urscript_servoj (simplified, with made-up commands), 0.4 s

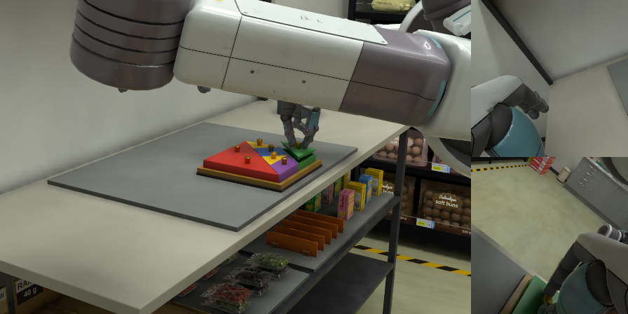R joints -32 84 52 112 107 -113 -144, 384 -578 86, 3 3 -100, -96 28 -2, 2, tips 21 42 153, 24 74 155, 9 56 78. L joints 128 27 -79 122 70 -101 91, 597 -63 325, 0 0 -100, -100 0 0, 119, tips 22 14 152, 30 -130 154, 6 -130 154. Torso joints 444. Camera 280 1070 549, 15 -94 -30, -99 -17 2
right: servoj([-0.5526, 1.4625, 0.9047, 1.9502, 1.8588, -1.9799, -2.5165])
right: rq_move(251)
right: set_thumb([0.021, 0.042, 0.153])
right: set_index([0.024, 0.074, 0.155])
right: set_middle([0.009, 0.056, 0.078])
left: servoj([2.2327, 0.4669, -1.3841, 2.1298, 1.2187, -1.7556, 1.5924])
left: rq_move(0)
left: set_thumb([0.022, 0.014, 0.152])
left: set_index([0.030, -0.130, 0.154])
left: set_middle([0.006, -0.130, 0.154])
set_torso([0.444])

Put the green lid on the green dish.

right: servoj([-0.5554, 1.4577, 0.8936, 1.9566, 1.8419, -1.9600, -2.5312])
right: rq_move(255)
right: set_thumb([0.022, 0.048, 0.152])
right: set_index([0.025, 0.067, 0.153])
